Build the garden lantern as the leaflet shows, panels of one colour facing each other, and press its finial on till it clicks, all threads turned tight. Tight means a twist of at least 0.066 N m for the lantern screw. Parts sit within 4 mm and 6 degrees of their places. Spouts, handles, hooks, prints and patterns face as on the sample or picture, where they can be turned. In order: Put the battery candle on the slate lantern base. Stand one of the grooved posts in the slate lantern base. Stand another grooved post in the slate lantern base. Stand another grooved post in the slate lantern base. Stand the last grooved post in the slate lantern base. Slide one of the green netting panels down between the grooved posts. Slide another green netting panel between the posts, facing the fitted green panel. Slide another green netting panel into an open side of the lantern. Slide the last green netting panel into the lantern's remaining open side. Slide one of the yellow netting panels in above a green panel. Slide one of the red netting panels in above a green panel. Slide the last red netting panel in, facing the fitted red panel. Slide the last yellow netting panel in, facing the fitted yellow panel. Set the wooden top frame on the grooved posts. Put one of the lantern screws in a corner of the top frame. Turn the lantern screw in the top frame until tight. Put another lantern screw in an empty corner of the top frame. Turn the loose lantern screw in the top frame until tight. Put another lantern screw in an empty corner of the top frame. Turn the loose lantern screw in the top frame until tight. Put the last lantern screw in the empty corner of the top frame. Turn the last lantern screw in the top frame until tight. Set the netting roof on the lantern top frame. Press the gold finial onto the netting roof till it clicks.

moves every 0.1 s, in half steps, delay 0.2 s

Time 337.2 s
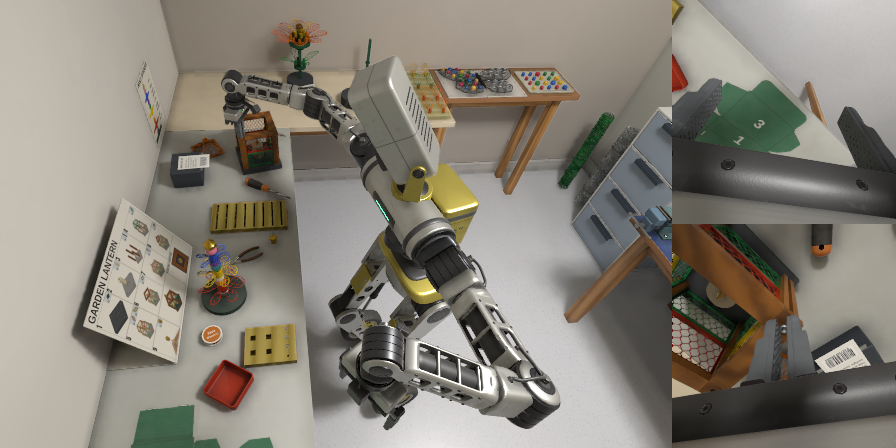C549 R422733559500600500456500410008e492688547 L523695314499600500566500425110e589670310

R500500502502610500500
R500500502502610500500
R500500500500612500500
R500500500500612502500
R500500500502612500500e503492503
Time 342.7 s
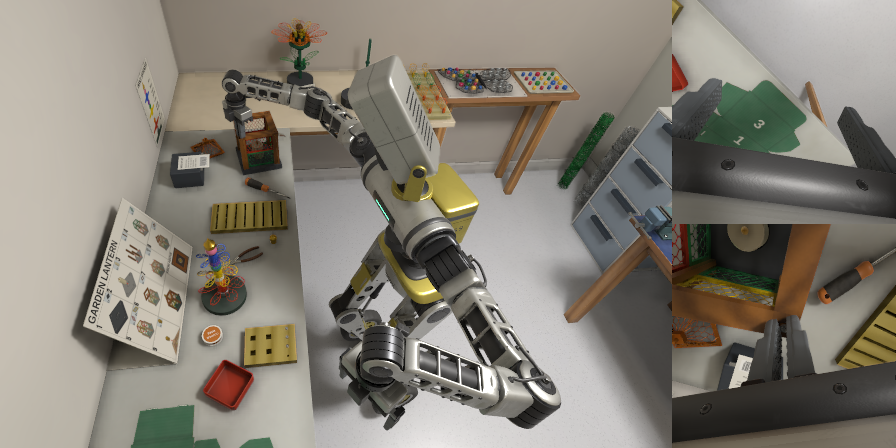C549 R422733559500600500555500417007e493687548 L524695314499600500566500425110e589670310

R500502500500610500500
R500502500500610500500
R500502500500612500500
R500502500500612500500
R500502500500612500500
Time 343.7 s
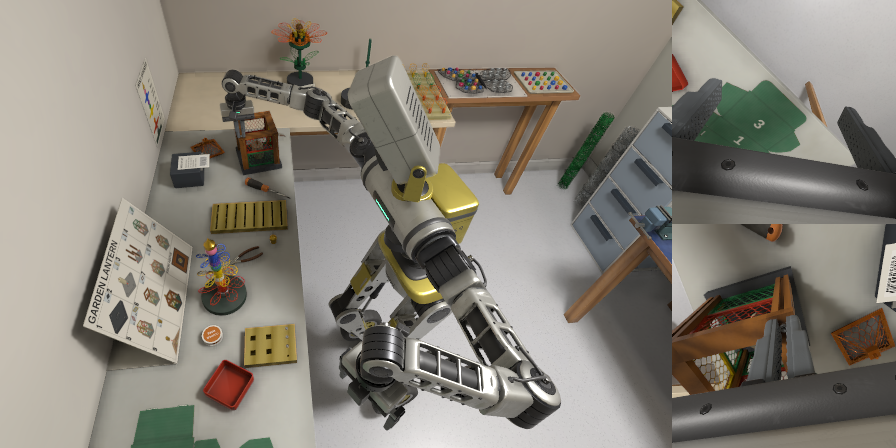C549 R422733559500600500400500492007e493688548 L523695314499600500566500425110e589670310

R500502500502610500500e500496502
R498502500500612500500
R498502500500612500500
R500502500500604500500
R500502500500566500500
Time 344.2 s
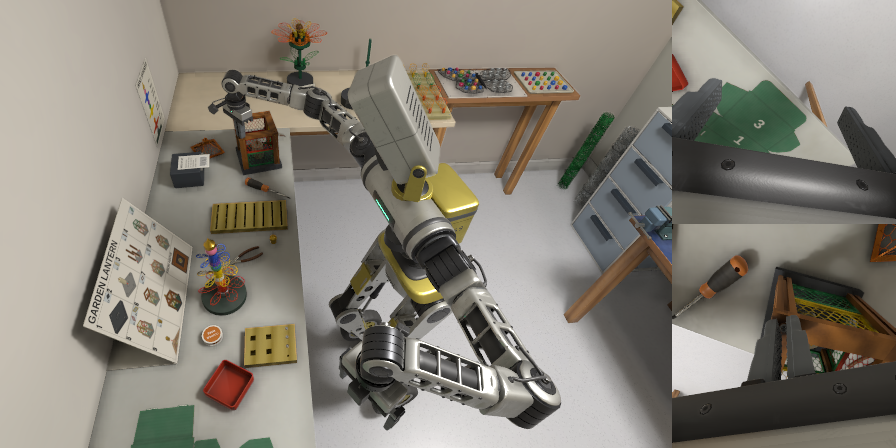C549 R422733559500600500443500582007e493688547 L524695314499600500566500425110e589670310

hold
hold
hold
R500500502500454500509
R500500502500408500500
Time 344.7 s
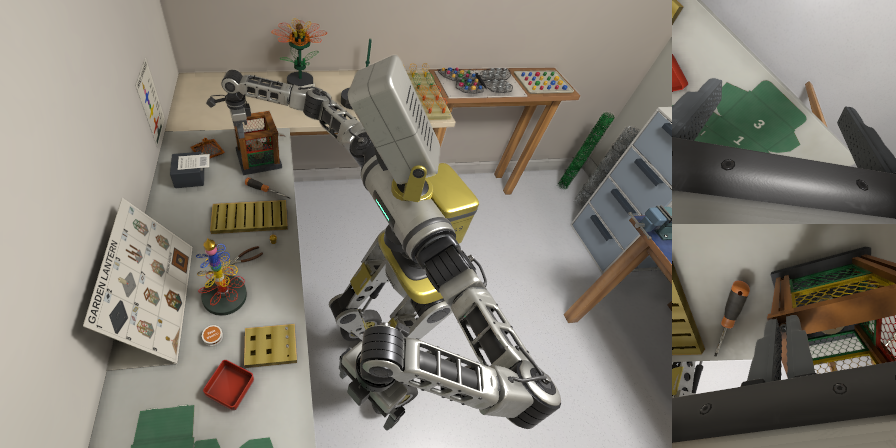C549 R422733559500600500469500595007e493688547 L524695314499600500566500425110e589670310

R500500500500390500500
R498500500500388500500
R500500500500388500500
R500500500498388500500
R500500500498388500500
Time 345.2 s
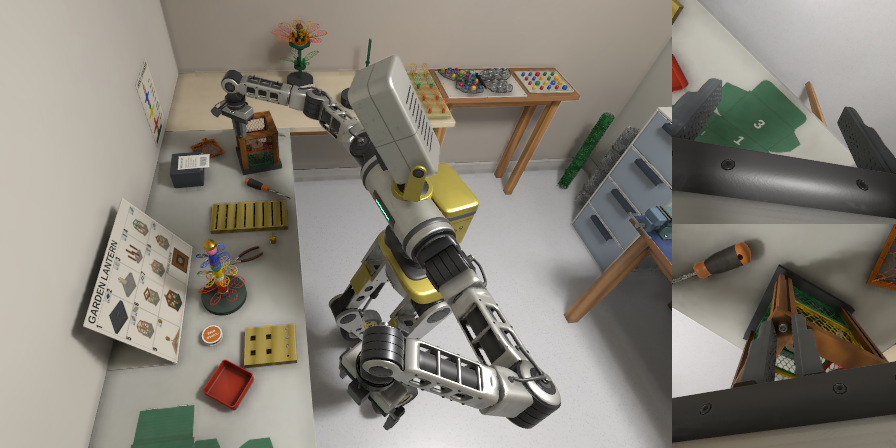C549 R422733559501600500402501519016e492688547 L523695314499600500566500425110e589670310

R500500500500388500500
R500500500500388500500
R500500500500390500500
R500500500498390500500e500494502
R500500500498388500500
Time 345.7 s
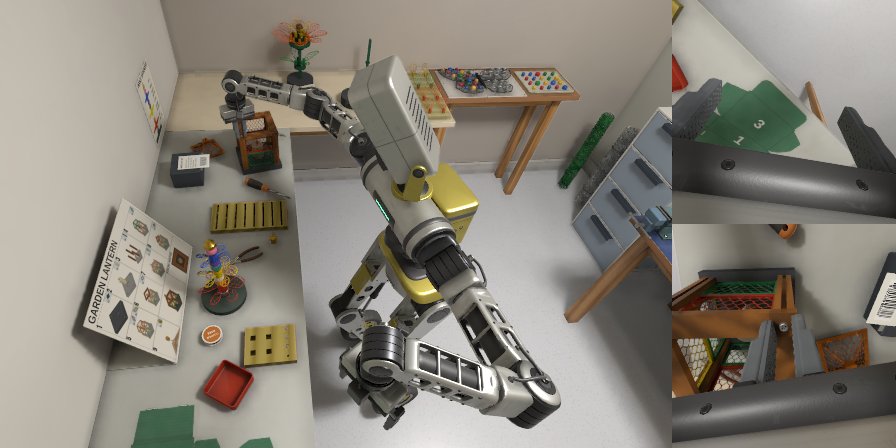C549 R422733559500600500426501432016e493688547 L523695314499600500566500425110e589670310

R500500500500388500500
R500500500500388500500
R500500500500388500500
R500500500500388500500
R500500500500388500500
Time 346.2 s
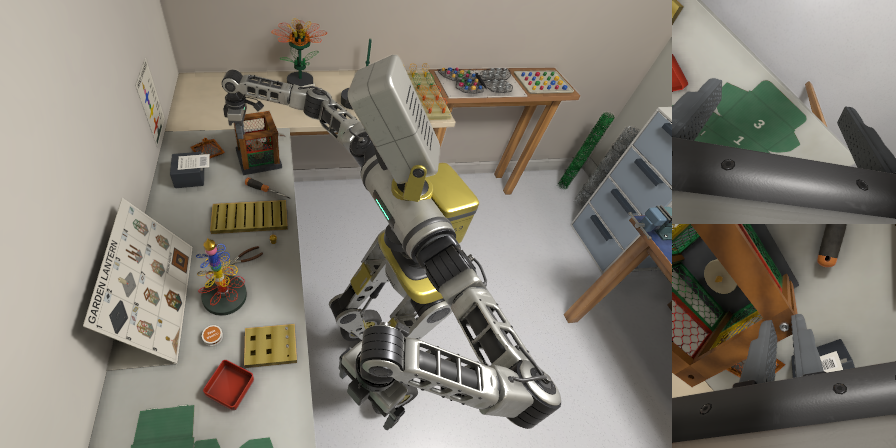C549 R422733559500600500521500402016e493687548 L523695314499600500566500425110e589670310

R500500500500390500500
R500500500500390500500
R500500500500388500500
R500500500500388500500
R500500500500388500500
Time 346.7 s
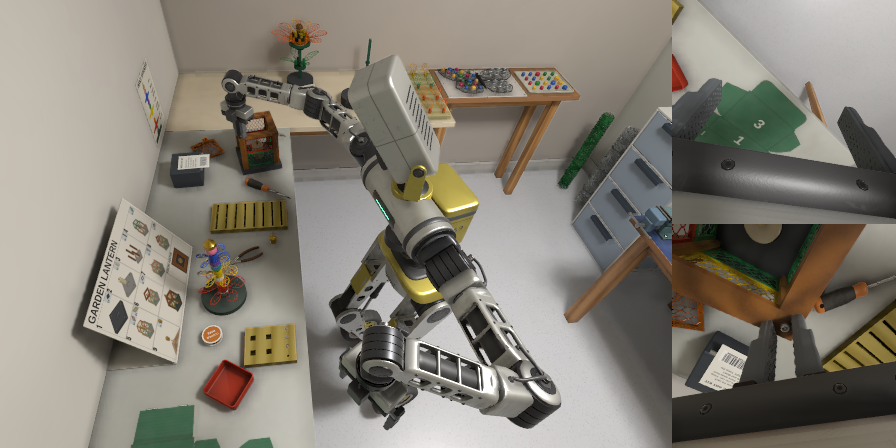C549 R422733559500600500598500479016e493687547 L523695314499600500566500425110e589670310

R500500500500388500500
R500500500500388500500
R500500500498388500500
R500500500498396500500
R500500500500436500500
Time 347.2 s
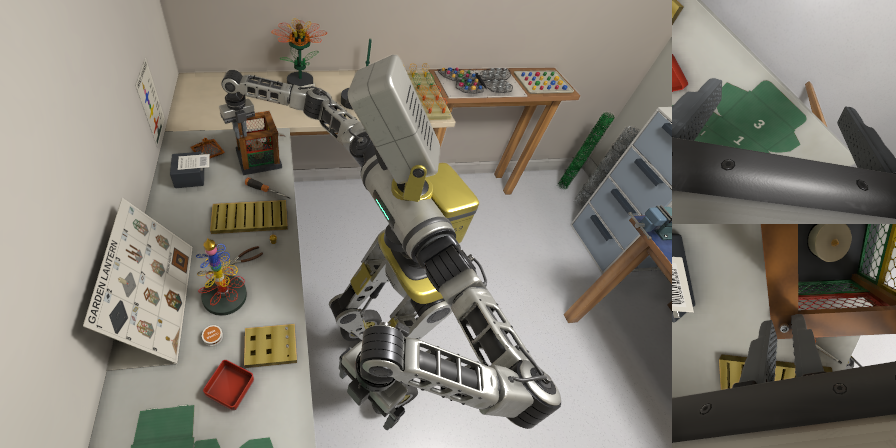C549 R422733559500600500568500573016e493688547 L523695314499600500566500425110e589670310

R500500500500476500500
R500500500500496500500
hold
R498500500500508500491
R500500500500546500500
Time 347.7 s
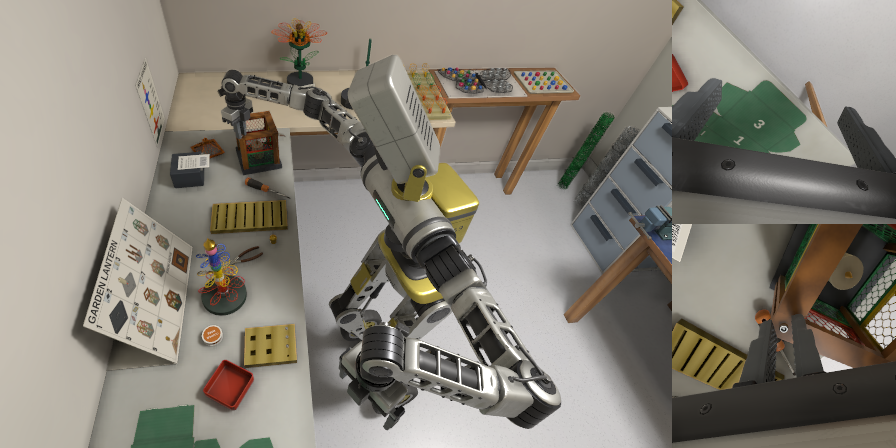C549 R422733559500600500552500585016e493688547 L523695314499600500566500425110e589670310

R500500498500588500500
R500500500500608500500
R500500500500612500500
R500500500502612500500
R500500500502612500500
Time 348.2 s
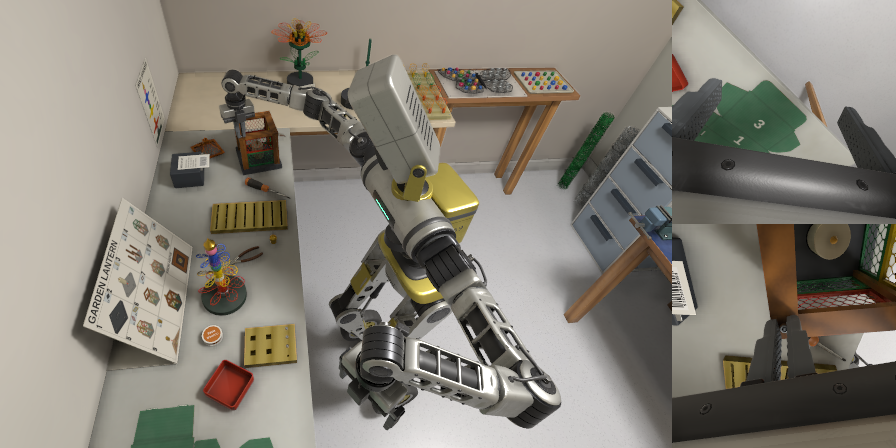C549 R422733559500600500596500526008e493688547 L523695314499600500566500425110e589670310

R500500500500612500500
R500500500500612500500
R498500500500612500500
R498500500500612500500
R500500500500612500500
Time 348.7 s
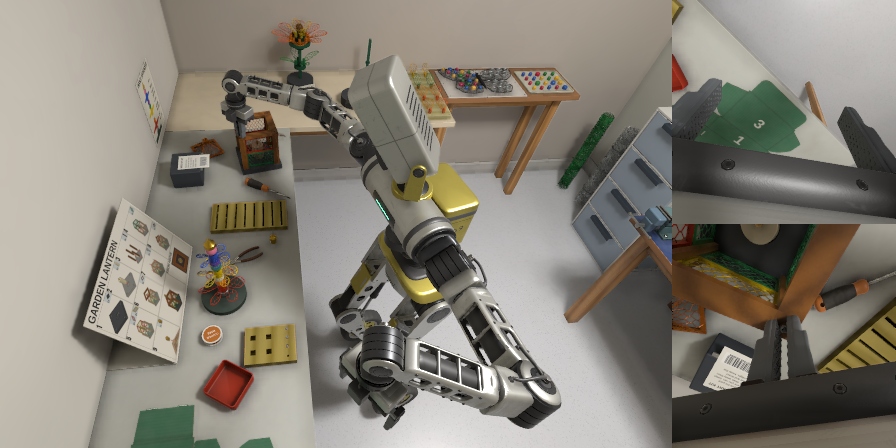C549 R422733559500600500571500430008e492688547 L523695314499600500566500425110e589670310

R500500502500612500500
R498500502502612500500
R498500502502612500500
R498500502500612500500
R500500502500612500500e503492503
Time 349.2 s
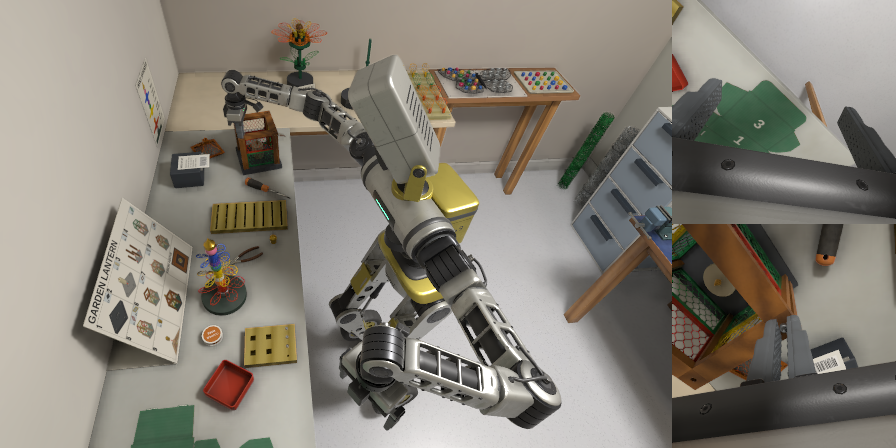C549 R422733559501600500476500403008e492689547 L523695314499600500566500425110e589670310

R500500502502612500500
R500500502502612500500
R500500502500612500500
R500500500500612500500
R500500500500612500500
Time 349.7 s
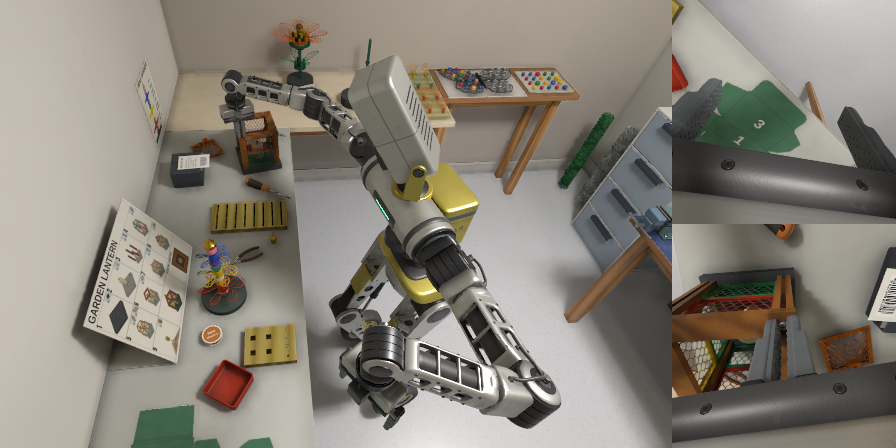C549 R422733559500600500404500472008e492688547 L523695314499600500566500425110e589670310

R500500498500612500500
R500500500502612500500
R498500500502610500500
R498502500500610502500
R498502500500604502500
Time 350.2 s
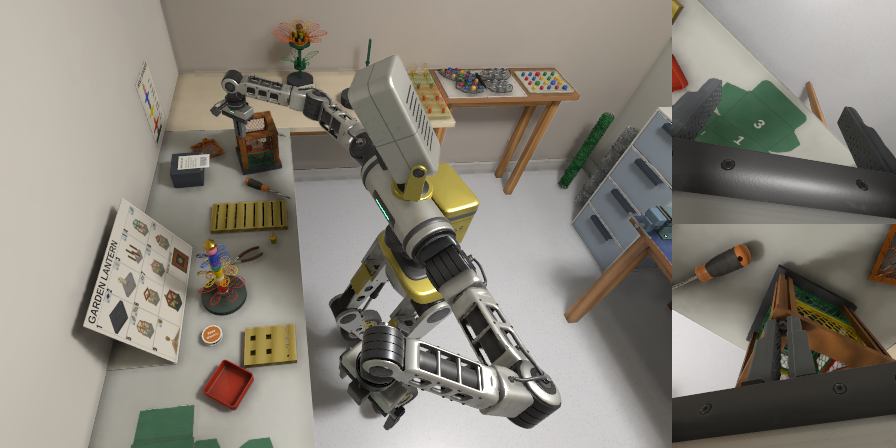C549 R422733559501600500427500568008e492689547 L523695314499600500566500425110e589670310

R498502500500566500500
R498502502500526500500
R498502502
hold
R498502502500498500508
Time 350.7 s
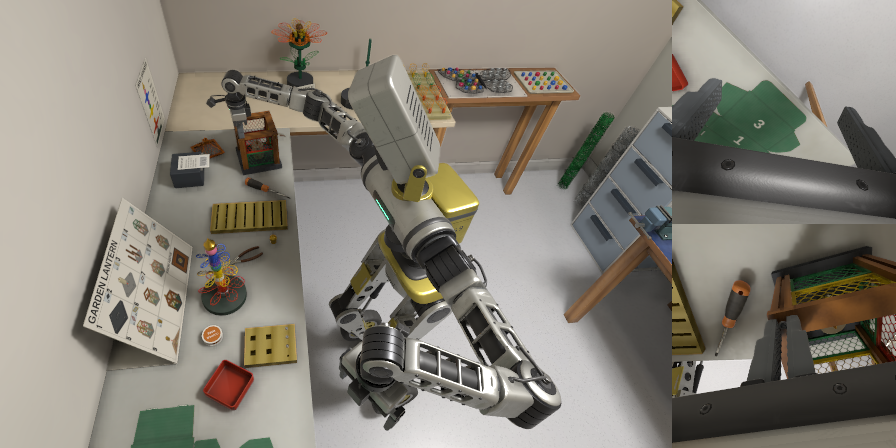C549 R422733559500600500469501595007e492689547 L524695314499600500566500425110e589670310

hold
hold
hold
R500500500502492500500
R500500500500456500500
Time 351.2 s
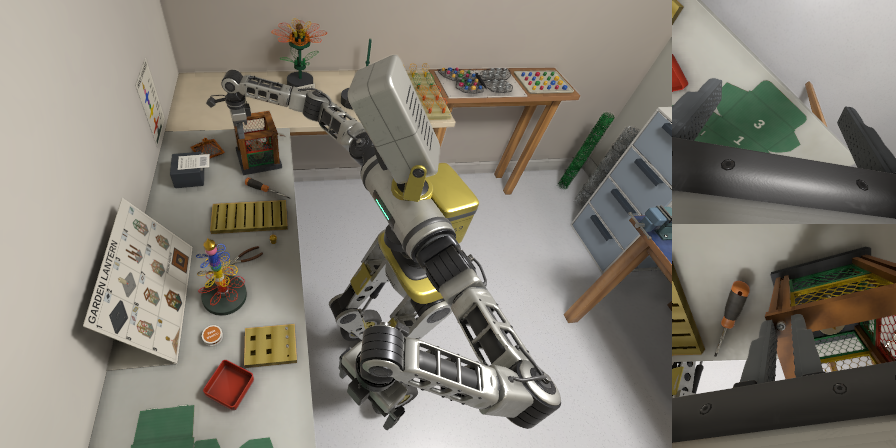C549 R422733559500600500469501595015e492689547 L523695314499600500566500425110e589670310

R500500500500418500500
R500500500500400500500
R500500500500396500500
R500500500498396500500
R500500500498396500500
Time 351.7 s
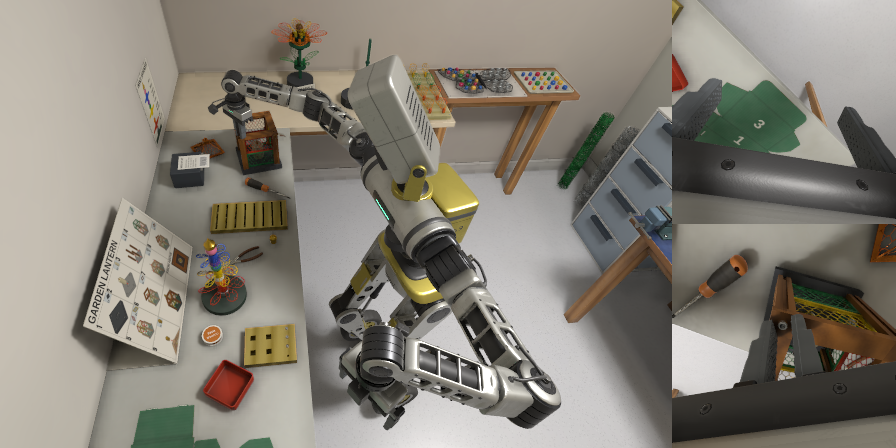C549 R422733559501600500415500552015e492689547 L523695314499600500566500425110e589670310

R500500500500396500500
R500500500500394500500
R500500500500394500500
R500500500500396500500e503490503
R500500500500396500500
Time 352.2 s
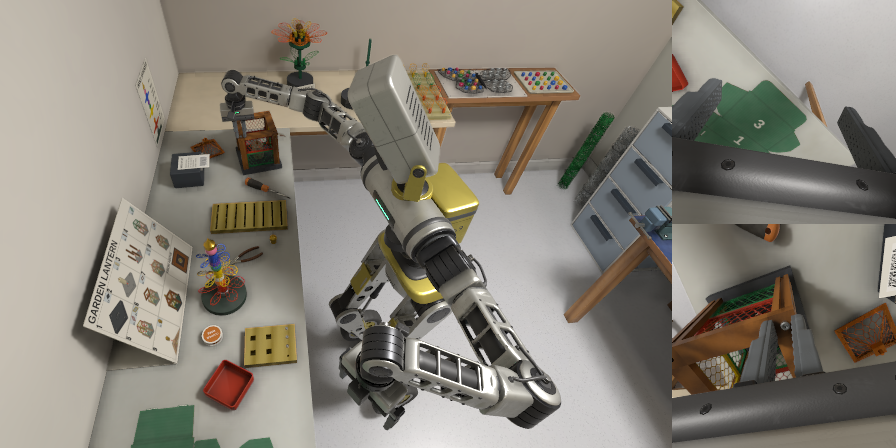C549 R422733559500600500413500450015e492689547 L523695314499600500566500425110e589670310

R500500500498396500500
R500500500498396500500
R500500500500394500500
R500500500500394500500
R500500500500396500500
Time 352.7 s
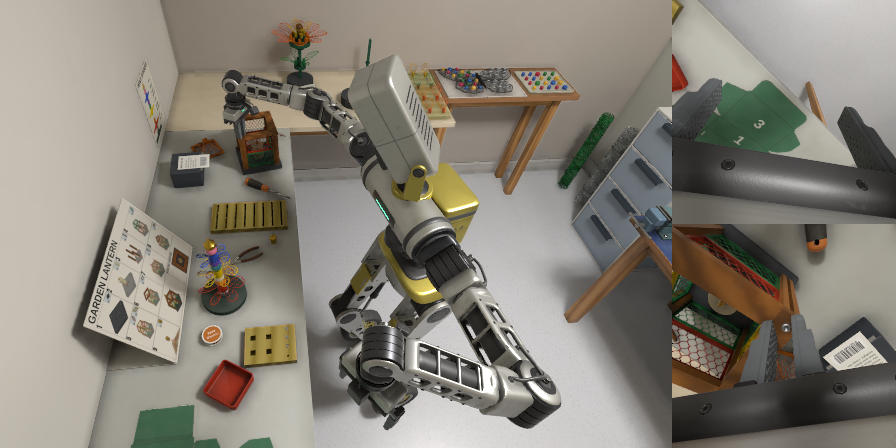C549 R422733559500600500483500401015e493688547 L523695314499600500566500425110e589670310

R500500500500396500500
R500500500500396500500
R500500500500396500500
R500500500500396500500
R500500500500394500500
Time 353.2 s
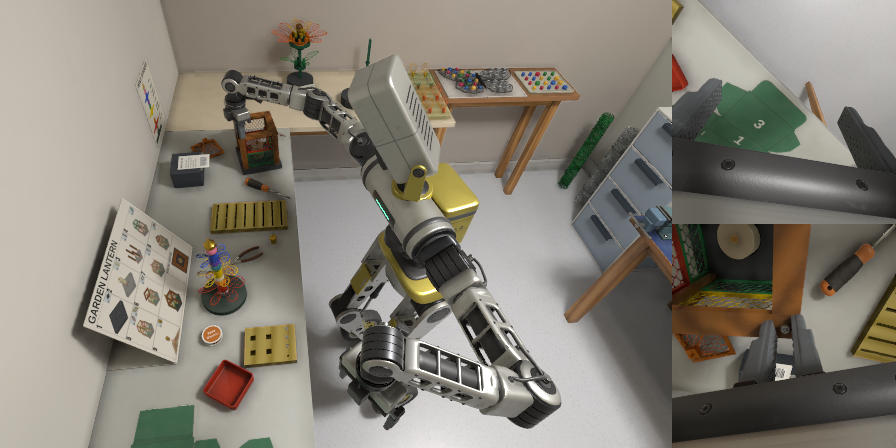C549 R422733559500600500579500438015e493688547 L523695314499600500566500425110e589670310

R500500500500394500500
R500500500500396500500
R500500500500396500500
R500500502500396500500
R500500502500402500500
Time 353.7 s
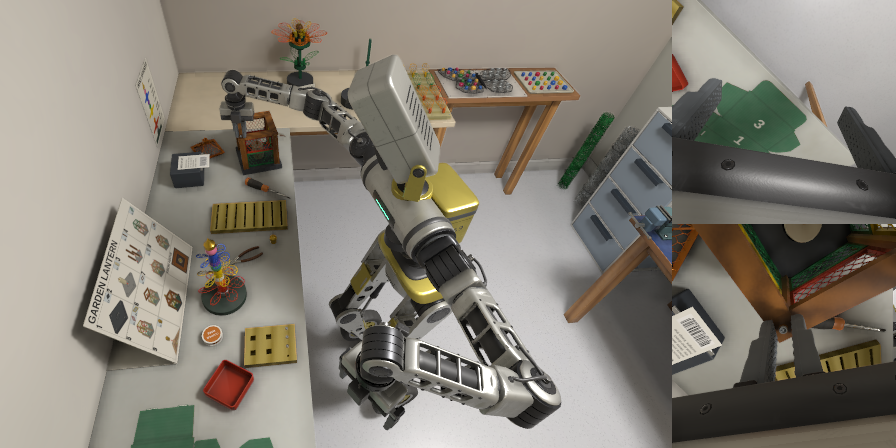C549 R422733559500600500598500521015e493688547 L523695314499600500566500425110e589670310

R500500500500438500500
hold
hold
hold
R500500500498500500492
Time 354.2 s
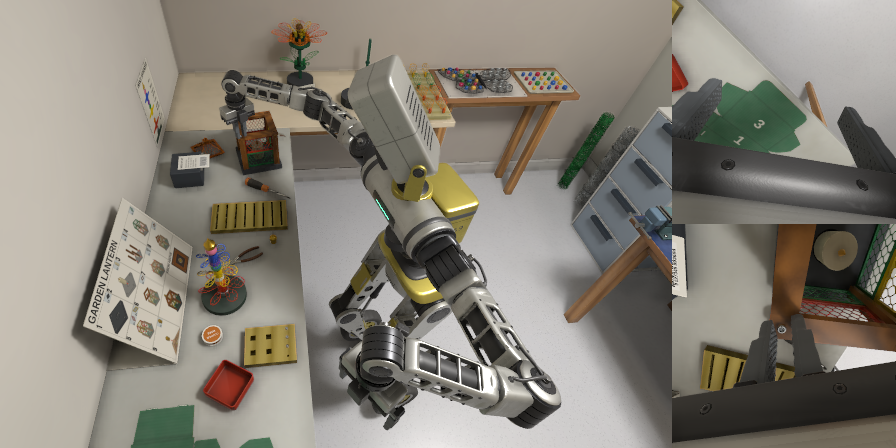C549 R422733559500600500578499563015e493688547 L523695314499600500566500425110e589670310

hold
R500500502500500500500
hold
R498500502500524500497
R498500502500564500500
R498500500502592500500
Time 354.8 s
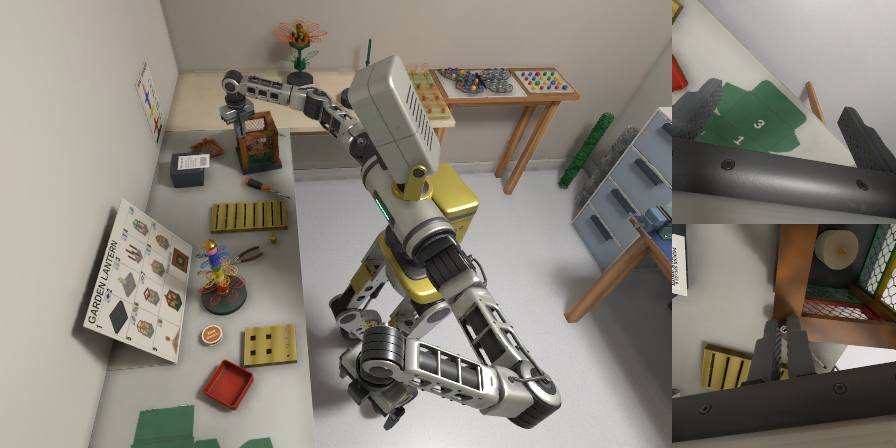C549 R422733559500600500581500558007e492688547 L523695314499600500566500425110e589670310

R500500500502602500500
R500500500500602500500
R500500500500604500500
R500500500502604500500e500494502
R500500500502604500500
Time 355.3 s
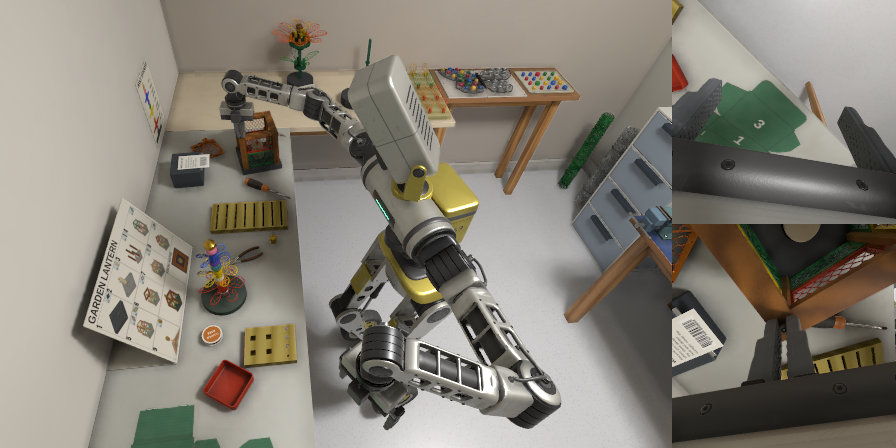C549 R422733559500600500598500481007e492689547 L523695314499600500566500425110e589670310

R498502500500604500500
R498502500500602500500
R498502500500602500500
R498502502500604502500
R498502502500582502500
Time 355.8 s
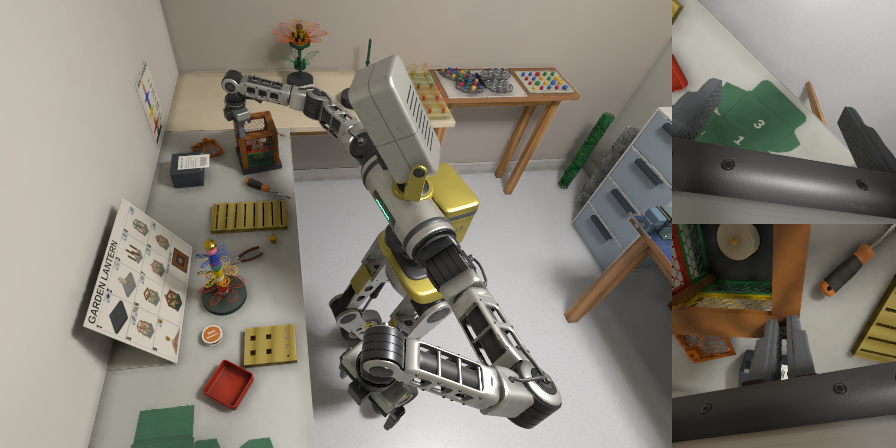C549 R422733559501600500541500409007e492688547 L524695314499600500566500425110e589670310

R499502504502540500500
hold
hold
R499502504500540500500
R499502504500580500500
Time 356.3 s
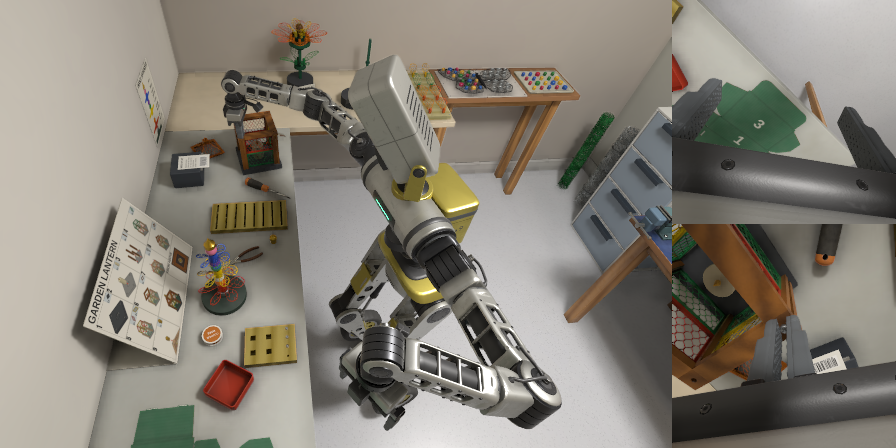C549 R422733559501600500496500400007e492688547 L524695314499600500566500425110e589670310

R499502504502596500500
R501502504502598500500
R501502504502598500500
R501502504500590500500
R500502502500558500500
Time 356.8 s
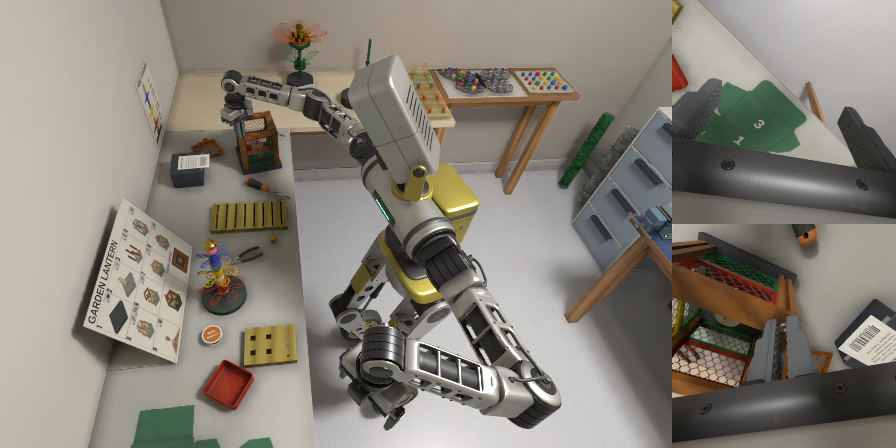C549 R422733559500600500430500429008e492689547 L523695314499600500566500425110e589670310

hold
hold
hold
R500502500500544500500
R500502500500588500500
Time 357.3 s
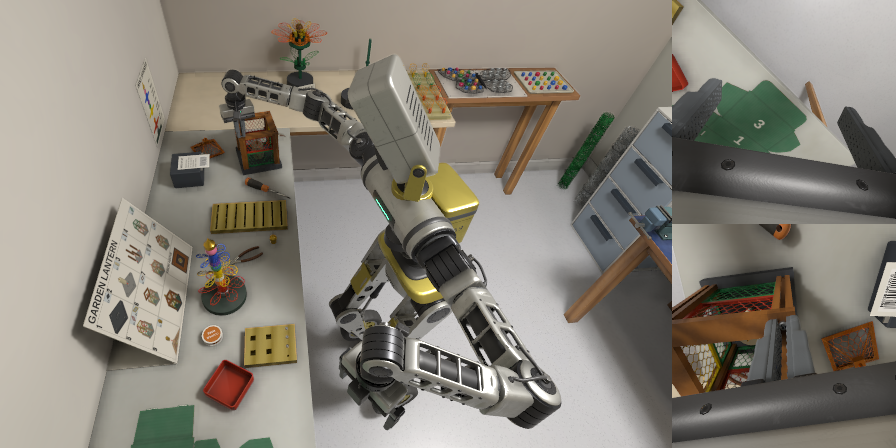C549 R422733559500600500410500457007e492689547 L523695314499600500566500425110e589670310

R500502500500604500500
R500502498500598500500e498496502
R500502498500562500500
hold
hold
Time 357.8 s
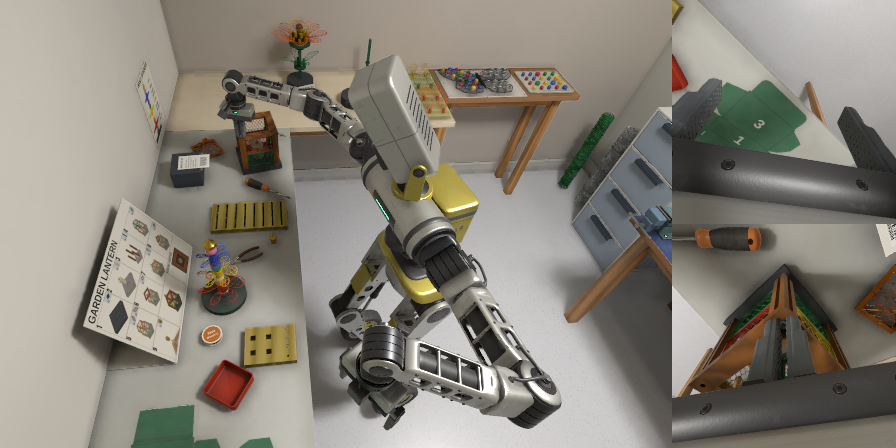C549 R422733559500600500405500530007e493689547 L524695314499600500566500425110e589670310

R498502500500500500500
hold
hold
R498502500500500500509
hold
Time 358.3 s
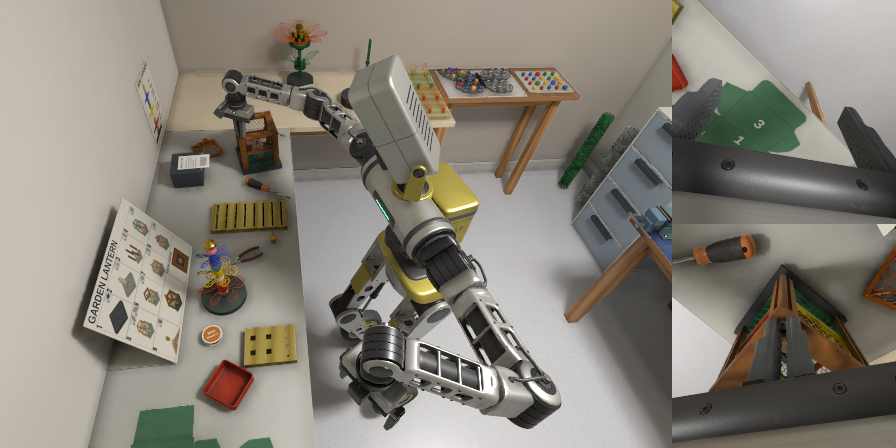C549 R422733559500600500406500534007e493689547 L524695314499600500566500425110e589670310

hold
hold
R500500500500492500500
R500500500500452500500
R500498500500418500500
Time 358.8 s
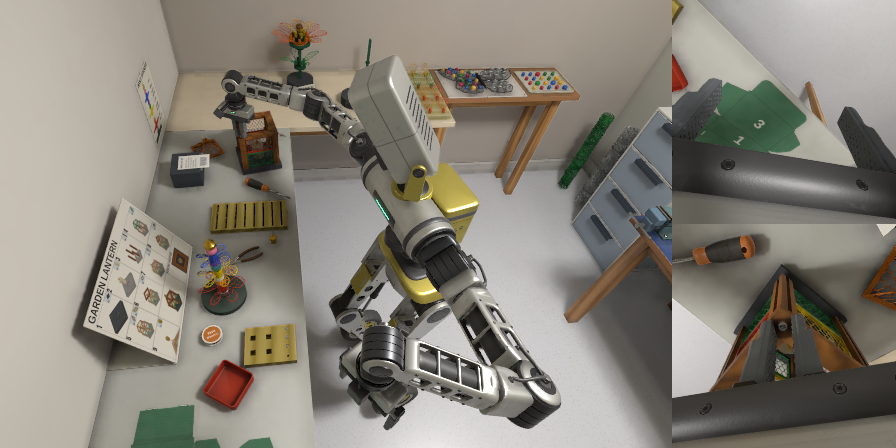C549 R422733559501600500405500532016e492689547 L523695314499600500566500425110e589670310

R500498500500438500500
R500500500
hold
hold
R500500500500500500484
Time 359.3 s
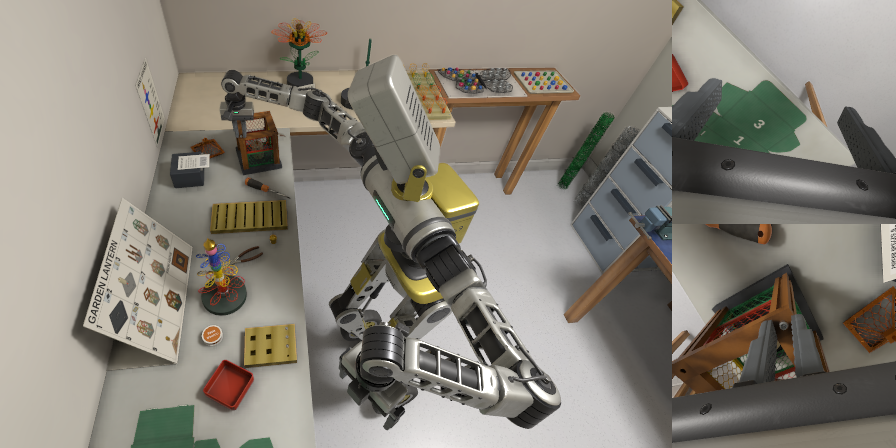C549 R422733559501600500400501492016e492689547 L523695314499600500566500425110e589670310

hold
hold
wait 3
R500500500500508500500
R500500500500546500500
R500500500500586500500
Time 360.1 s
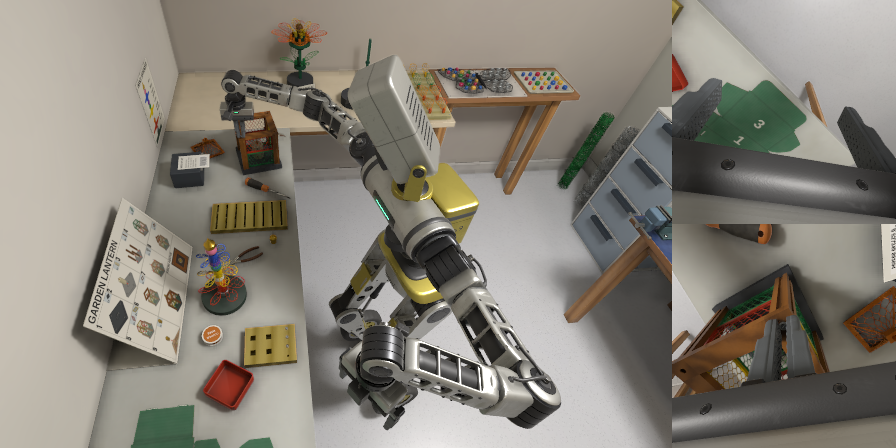C549 R422733559501600500400501493007e492689547 L523695314499600500566500425110e589670310

R500500500500606500500
R500500500500608500500
R498500500500610502500
R498500500502602502500
R498500500500564500500
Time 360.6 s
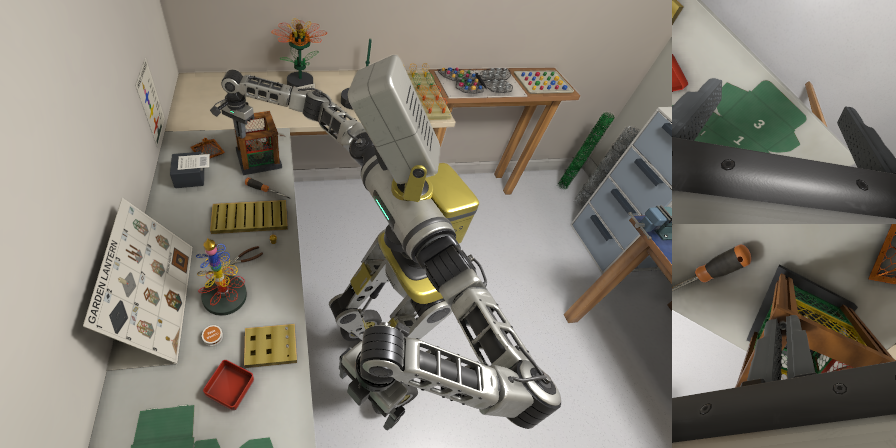C549 R422733559501600500427501568007e492689547 L523695314499600500566500425110e589670310

R498502500500524500500
hold
hold
R498502502500500502512
hold
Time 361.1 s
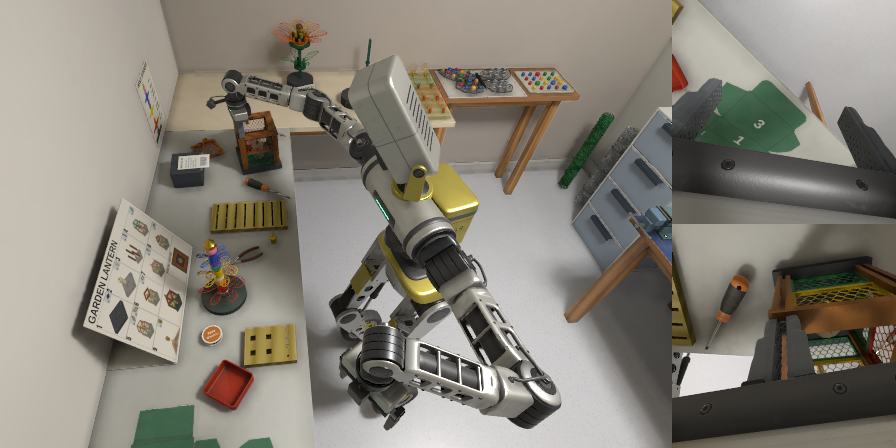C549 R422733559501600500459501591007e492689547 L524695314499600500566500425110e589670310

hold
R498500500
hold
hold
hold
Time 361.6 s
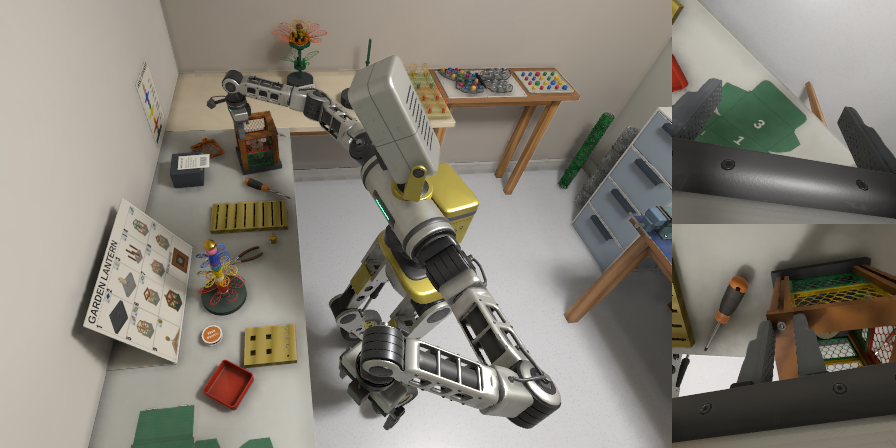C549 R422733559500600500459500591019e493689547 L523695314499600500566500425110e589670310

R499480494
R493458485500496500500
R478452458500490500500e471496482
R466456432500486498500e458500469
R460460415502482498500e449508458
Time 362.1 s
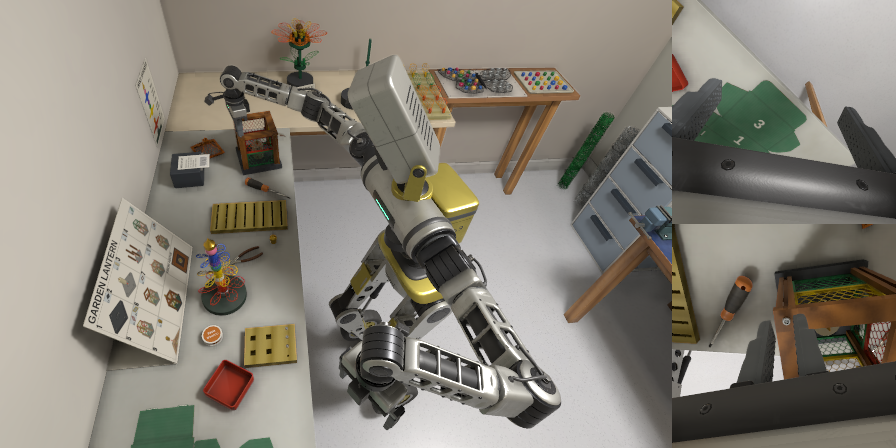C549 R419725553500600500455500589019e489689545 L524695314499600500566500425110e589670310

R459466409500480500500
R460470405500478500500
R462474404500478500500
R465476401500478500500e458490452
R469478400500478500500e461482454
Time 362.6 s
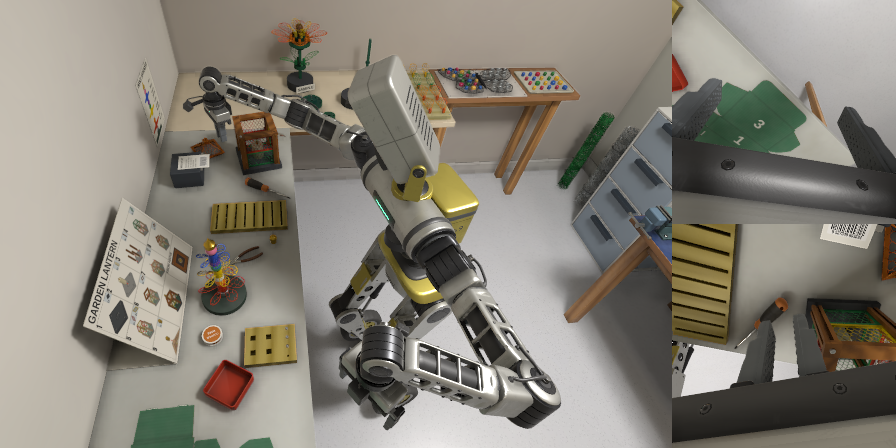C549 R409717530500600500440500580019e476690533 L523695314500600500566500425110e589670310

R471478400500476500500e465478453
R473480400500476500500e466480448
R478480396498476500500e468480448
R484482395498476500500e469482447
R488482396500474500500e474486442
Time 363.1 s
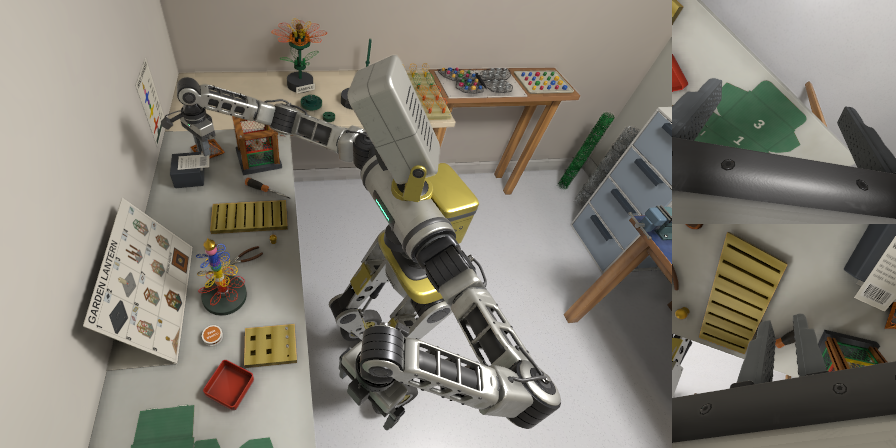C549 R402711503500600500424500565019e466685519 L523695314499600500566500425110e589670310

R492482395500474500500e476484440
R496482394500474500500e480482441
R501482395498474500500e482484440
R509482395498472500500e485482444
R515484396500472500500e489486443
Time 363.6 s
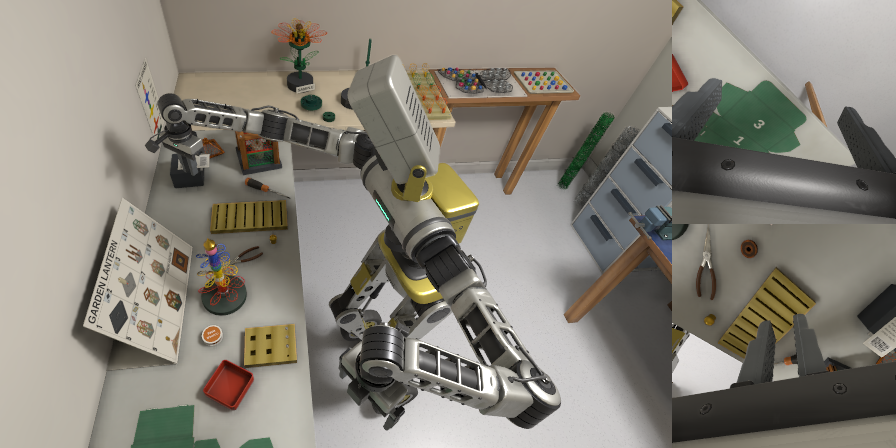C549 R400706474500600500410500544019e460680503 L523695314499600500566500425110e589670310

R521484397500472500500e491488443
R526486398500472500500e494478448
R532486400498472500500e496470456
R539488403498472500500e499466461
R544490404500472500500e506466464
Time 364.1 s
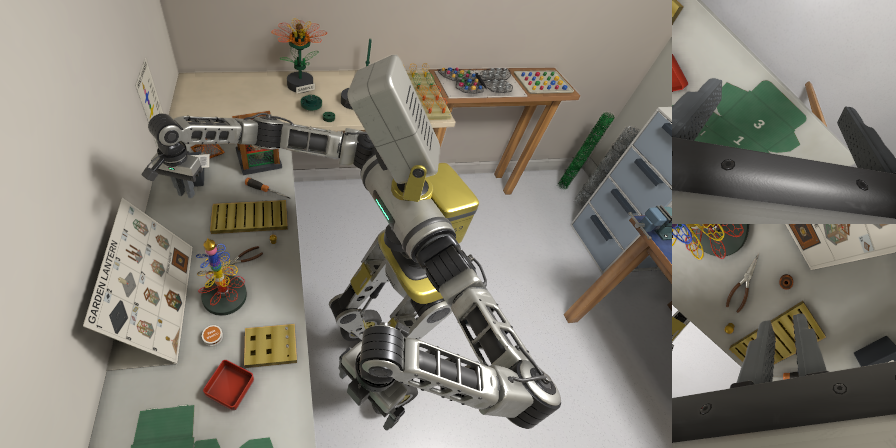C549 R408702444500600500401500516019e458675489 L523695314500600500566500425110e589670310

R548492405500472500500e508466461
R555496407498472498500e505474458
R559500410498472498500e505488458
R563506416500474500500e505496460
R568512419500474500500e506496462
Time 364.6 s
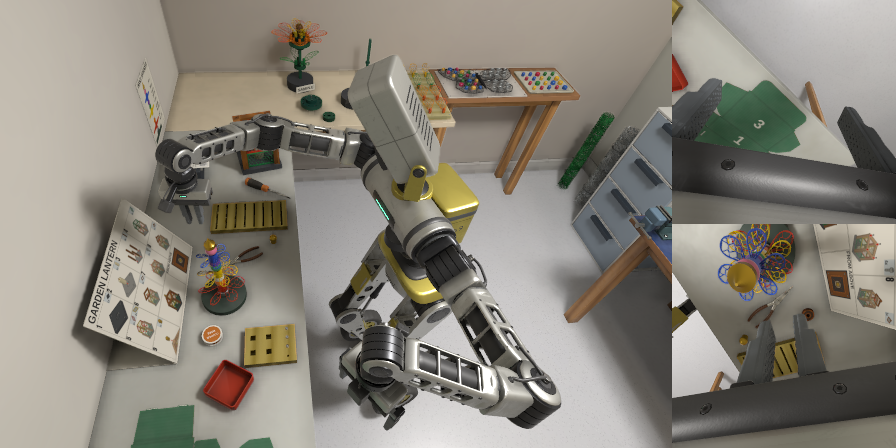C549 R421701421500600500400500492019e460667478 L523695314500600500566500425110e589670310

R570516422500474500500e508492465
R571520426500476500500e508498463
R574526430500478498500e508506461
R577532433498476498500e506514462
R576538437498478500500
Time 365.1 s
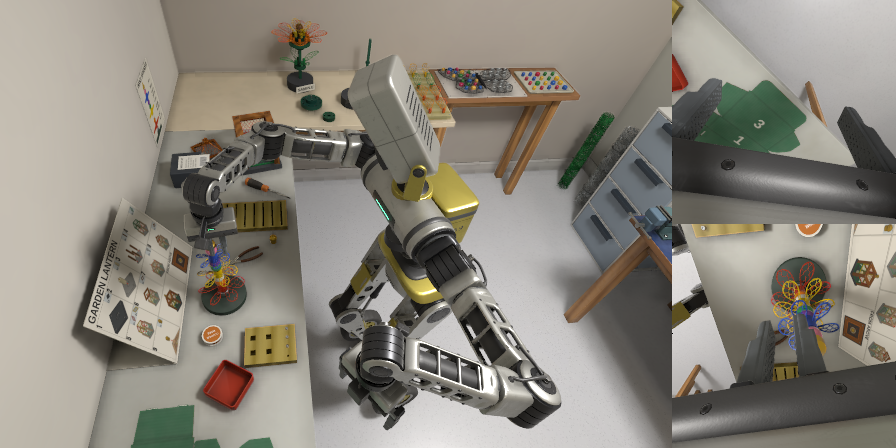C549 R443706398500600501406501467019e462667467 L523695314499600500566500425110e589670310

R577544441500480500500
R574554446500480500500
R571562451500482500500
R566570456500484498500
R563576461500486498500
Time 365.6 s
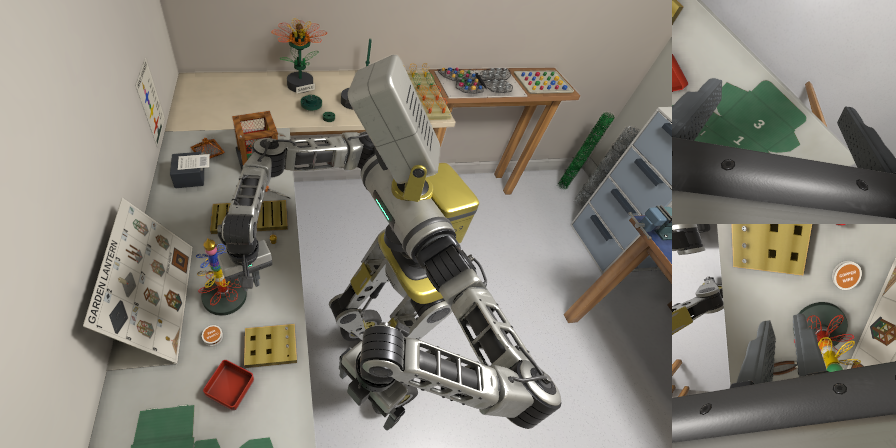C549 R463721383500600501413500450019e464673456 L523695314500600500566500425110e589670310

R556582467500486500500e512538471
R549588472498488500500e510546473
R542594476498492500500e513556475
R533600482500494500500
R522600489500494500500
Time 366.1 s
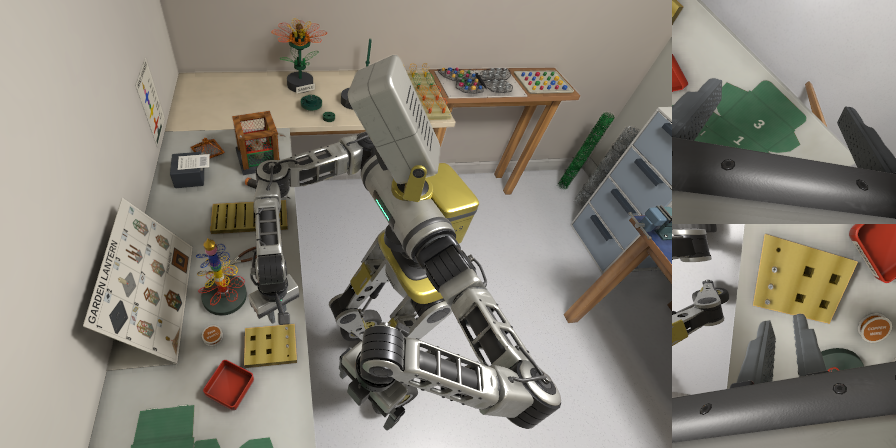C549 R476742376500600500419500442019e467686448 L523695314500600500566500425110e589670310

R513596493
R507580496
R505558497
R504530499
hold
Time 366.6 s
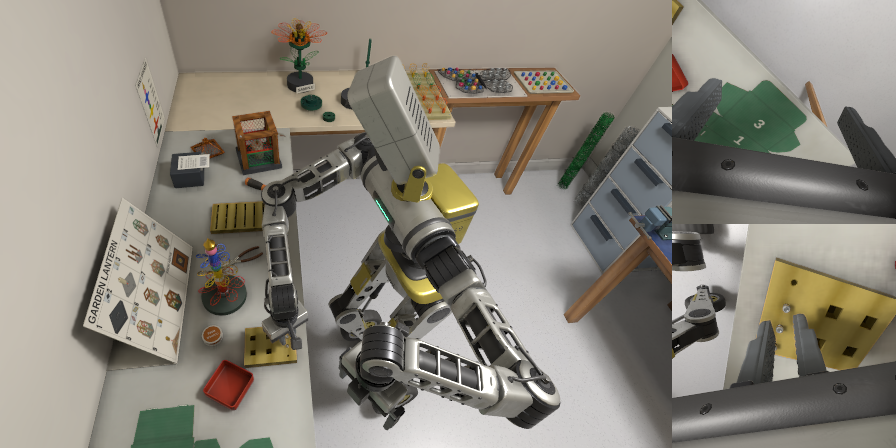C549 R479765374500600500420501439019e471699445 L523695314499600500566500425110e589670310

hold
hold
R497508497
R496516493
R499522494e508504490
R499520496
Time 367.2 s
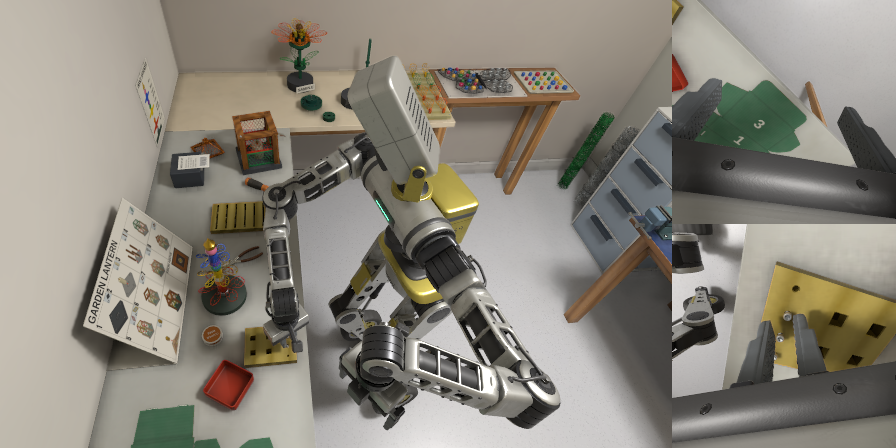C549 R479767374500600500420500439019e472700444 L523695314499600500566500425110e589670310

R500514500
R500506500
hold
hold
R500498500500500500488
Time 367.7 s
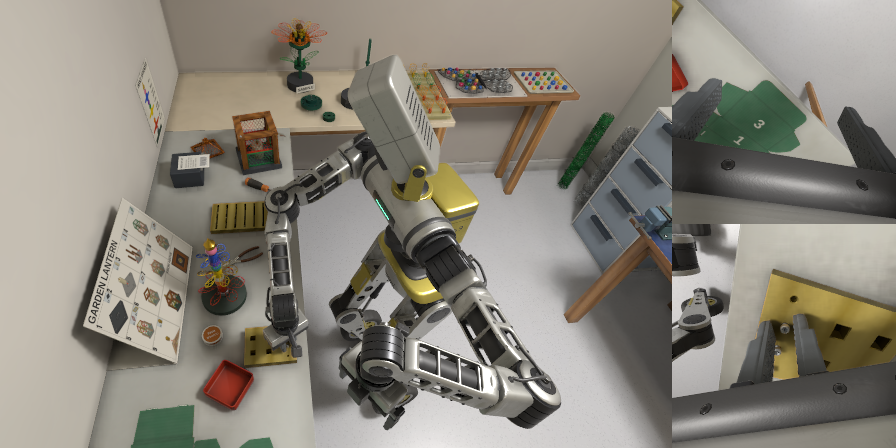C549 R479771373500600500420500439019e472701443 L523695314499600500566500425110e589670310

hold
hold
hold
hold
R500500500500500500497
R500500500500500500504
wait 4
R500482500
R499464504500498500500
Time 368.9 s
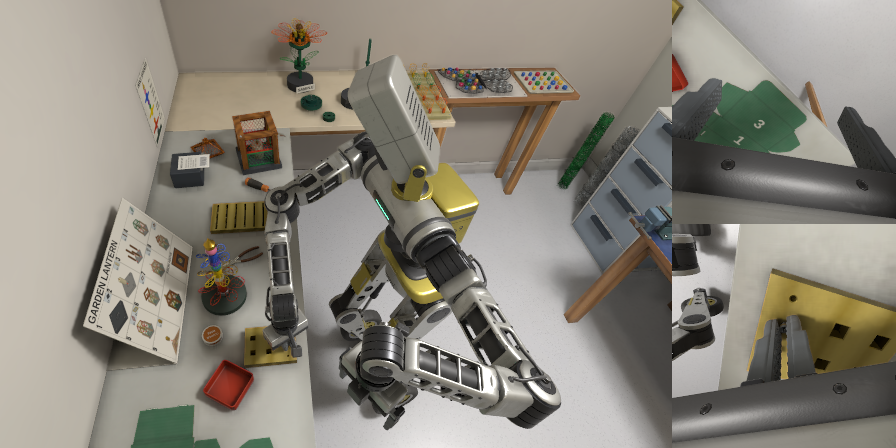C549 R479771373500600500420501439007e472701443 L523695314499600500566500425110e589670310

R489454525500490500500
R481454552500482500500
R472460576500474500500
R468468592502466500500e457476592
R465474598502464500500e463472597
